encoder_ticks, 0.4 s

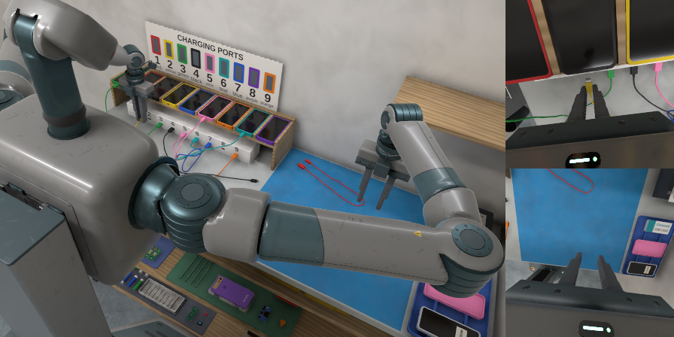R joints 96 77 -92 111 93 -93 35, 500 -489 1098, 0 0 -100, -1 -100 0, 40. L joints 85 51 -106 80 91 -69 29, 654 426 906, -1 0 -100, -1 -100 0, 15. Torso joints 808. Base. Camera -280 -501 1839, 66 31 -68, 47 -88 6
3146,2922,1001,3311,3102,984,2441,40,3010,2629,839,2957,3079,1259,2375,15,808,0,0,2048

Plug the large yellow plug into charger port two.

3145,2923,1000,3311,3102,985,2441,40,2985,2613,838,2931,3071,1283,2370,0,808,0,0,2048
